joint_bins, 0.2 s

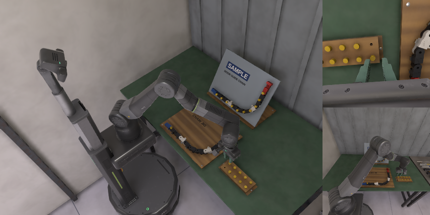R joints 55 53 64 0 63 125, 356 -540 64, 0 1 -100, 1 100 1, 26. Torso joints 481. Base. Camera -203 -1047 1393, 29 59 -76, 80 -59 -15

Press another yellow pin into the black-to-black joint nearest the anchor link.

129 135 124 128 125 127 59 128 128 128 128
